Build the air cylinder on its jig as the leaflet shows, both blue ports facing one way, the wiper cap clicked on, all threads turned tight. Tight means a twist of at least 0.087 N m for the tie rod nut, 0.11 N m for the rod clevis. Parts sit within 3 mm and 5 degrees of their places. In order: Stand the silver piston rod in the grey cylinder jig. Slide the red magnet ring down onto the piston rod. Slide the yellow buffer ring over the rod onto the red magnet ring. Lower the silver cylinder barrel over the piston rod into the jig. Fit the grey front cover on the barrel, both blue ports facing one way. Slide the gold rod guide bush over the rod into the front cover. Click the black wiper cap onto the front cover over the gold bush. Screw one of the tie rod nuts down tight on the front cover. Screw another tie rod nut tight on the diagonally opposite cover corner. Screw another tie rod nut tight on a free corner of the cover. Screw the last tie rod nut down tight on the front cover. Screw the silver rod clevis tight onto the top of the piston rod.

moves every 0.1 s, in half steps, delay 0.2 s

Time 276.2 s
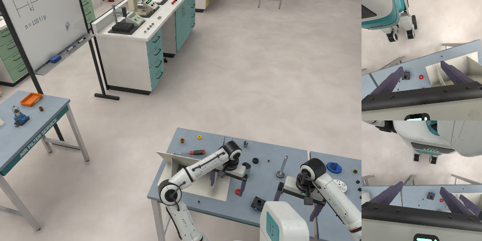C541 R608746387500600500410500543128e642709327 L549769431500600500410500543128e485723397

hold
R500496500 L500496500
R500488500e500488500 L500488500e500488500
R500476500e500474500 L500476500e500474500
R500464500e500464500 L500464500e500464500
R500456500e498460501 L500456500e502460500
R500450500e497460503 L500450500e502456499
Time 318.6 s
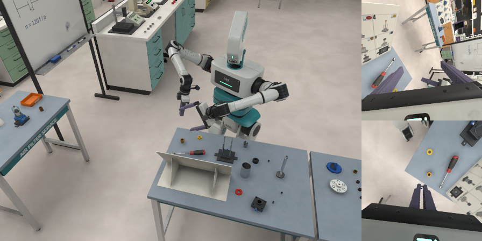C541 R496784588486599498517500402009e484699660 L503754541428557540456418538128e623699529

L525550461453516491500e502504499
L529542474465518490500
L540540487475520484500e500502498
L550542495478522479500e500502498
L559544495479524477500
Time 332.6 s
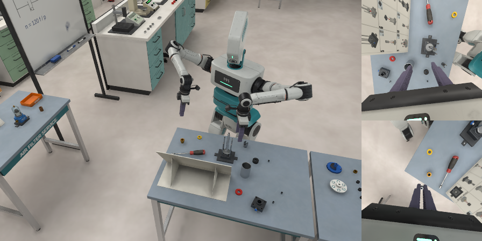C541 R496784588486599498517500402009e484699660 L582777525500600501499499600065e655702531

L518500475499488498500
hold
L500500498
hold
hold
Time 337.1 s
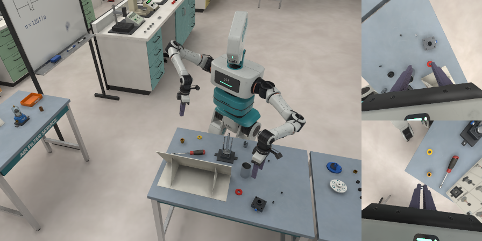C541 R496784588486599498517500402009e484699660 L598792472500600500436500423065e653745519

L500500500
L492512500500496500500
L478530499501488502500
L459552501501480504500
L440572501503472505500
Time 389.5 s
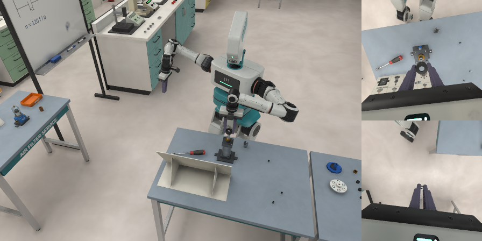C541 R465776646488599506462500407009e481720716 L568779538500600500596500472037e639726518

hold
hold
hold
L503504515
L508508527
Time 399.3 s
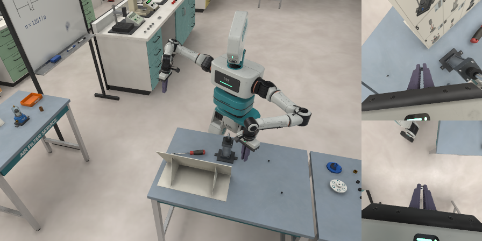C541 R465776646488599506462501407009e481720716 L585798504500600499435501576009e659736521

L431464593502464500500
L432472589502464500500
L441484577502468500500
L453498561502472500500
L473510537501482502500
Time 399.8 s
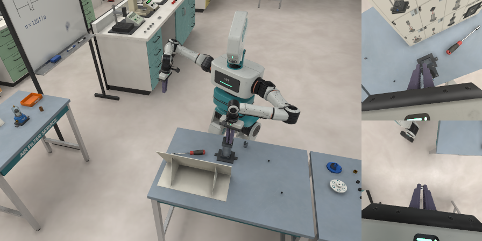C541 R465776646488599506462501407009e481720716 L566788529500600499414501551009e641729518

L491518514501490502500
L497518503
L498510500500498500500
L498504500
L500502500
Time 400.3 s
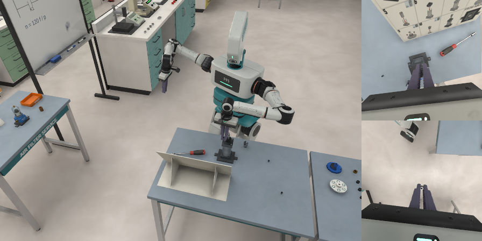C541 R465776646488599506462500407009e481720716 L561791536500600500408500540009e634729517

hold
hold
hold
L500514500
L502528500
L502530500
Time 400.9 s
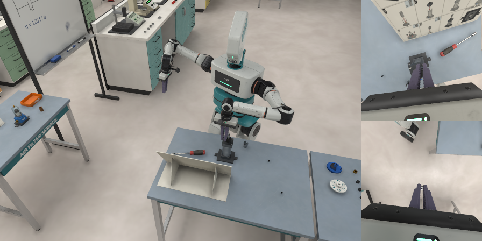C541 R465776646488599506462500407009e481720716 L561792536500600500408500540009e633729517

L500526500
L500522502
L500518502500508500500
L498510501500548500500
L498502501500592500500e494500501
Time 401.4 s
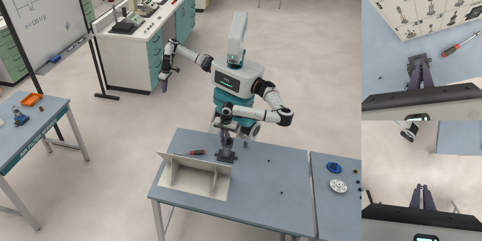C541 R465776646488599506462500407009e481720716 L561799536500600500408500540009e634732517

L497502503500612500500
L497502505500616500500
L499502506500614500500
L499502506500606500500e498500500
L501502504500566500500
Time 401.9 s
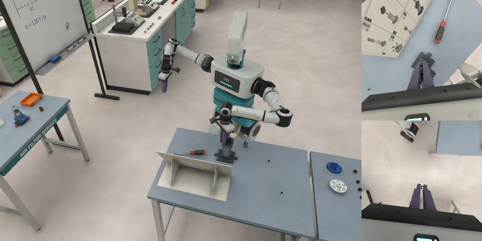C541 R465776646488599506462500407009e481720716 L560800537500600500466500594009e632733516

L500502502500524500500
hold
L500502500
L500502500500498500510
L500502500500498500505
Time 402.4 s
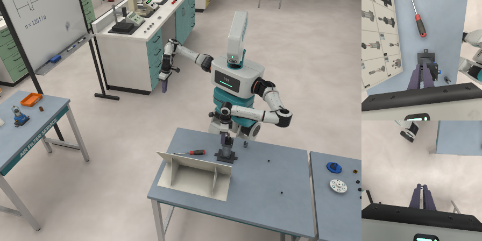C541 R465776646488599506462500407009e481720716 L560800538500600500517500599009e632733516

L500502500500490500500
L499502498500456500500
L497502493500418500500
L498502491500400500500
L500502492500398500500e504490501
L503500495500400500500
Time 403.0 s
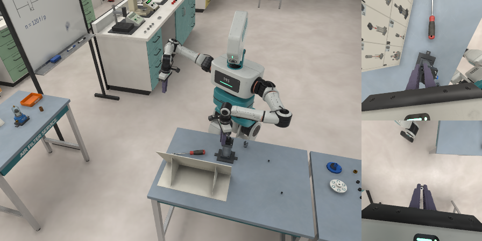C541 R465776646488599506462500407009e481720716 L560800537500600500474500597014e632733516

L503498495500400500500
L505500495500398500500
L507502497500406500486
L504500499500444500500
L500500500500490500500
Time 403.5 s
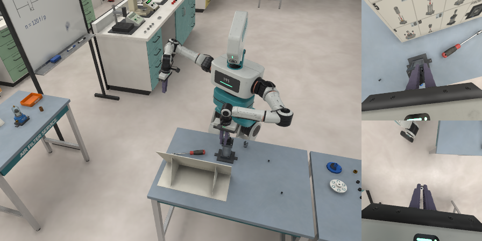C541 R465776646488599506462500407009e481720716 L561800535500600500406500534014e633732517

L496500501500546500500
L493500503500594500500e492498500
L493500504500614500500
L494500507500616500500
L496500507500616500500
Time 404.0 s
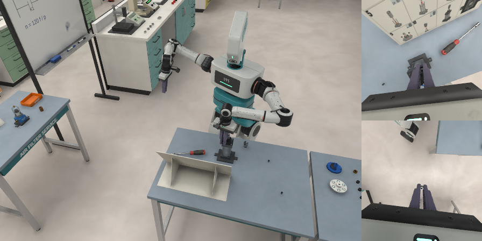C541 R465776646488599506462500407009e481720716 L560800536500600500421500562010e633732517

L498500508500616500500
L500500508500616500500e498500500
L502500509500608502510e502496500
L501500504500566502504
L502500500500514500500
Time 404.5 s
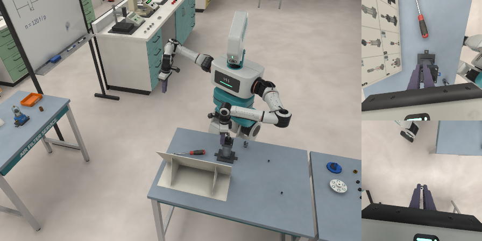C541 R465776646488599506462500407009e481720716 L559800538500600500520500598010e631734516

L501500496500454500500
L499500494500406500500
L500500492500386500500
L502500492500384500500e504492501
L504500493500384500500
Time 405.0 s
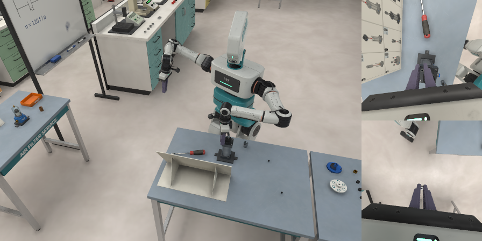C541 R465776646488599506462500407009e481720716 L559800537500600500491500600014e632734516

L504500493500384500500
L506500493500384500500
L507500496500392500486
L507500497500434500500
L502500500500486500500e504490501
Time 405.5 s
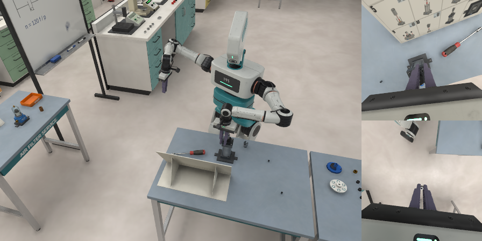C541 R465776646488599506462500407009e481720716 L560800535500600500407500537014e633733517

L495500503500546500500
L495500503500594500500
L495500505500614500500
L494500507500616500500
L496500507500616500500
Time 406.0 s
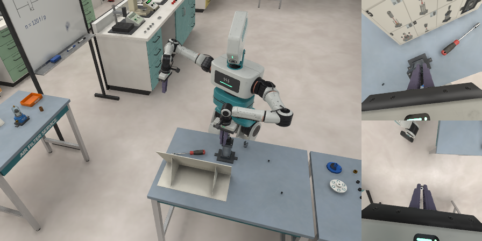C541 R465776646488599506462501407009e481720716 L560800536500600500428500570009e633733517

L498500508500618500500e494498501
L502500509500616500500
L502500509500608500510
L503500505500566500505
L502500500500522500500
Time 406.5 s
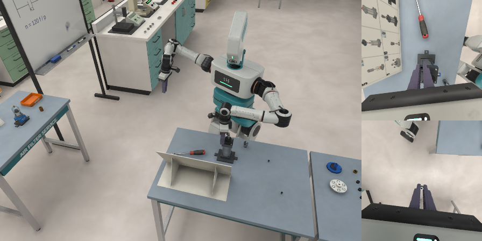C541 R465776646488599506462500407009e481720716 L559800538500600500520500598009e631733516

hold
hold
hold
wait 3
L499500498500450500500
L499500494500400500500
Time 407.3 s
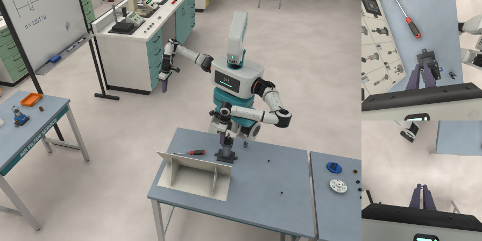C541 R465776646488599506462500407009e481720716 L559800538500600500538500592014e631734516

L500500492500386500500e502494500
L502500490500384500500e504490501
L504498493500384500500e504494501
L506498493500384500500e510494500
L508500494500384500500e510496500
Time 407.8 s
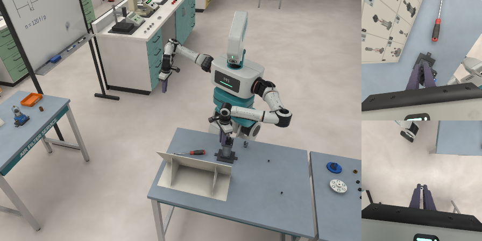C541 R465776646488599506462500407009e481720716 L559801536500600500459500591014e632733516

L507500496500392500486e510496500
L504500499500434500500
L500500500500486500500
L496500501500548500500
L493500503500594500500
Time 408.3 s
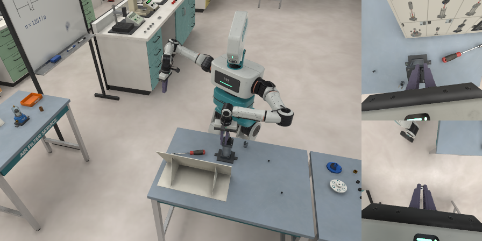C541 R465776646488599506462501407009e481720716 L561800535500600500402500519014e634732517

L493500504500612500500
L494500507500616500500e492500500
L496500507500616500500e494496501
L498500510500616500500
L500500510500616500500
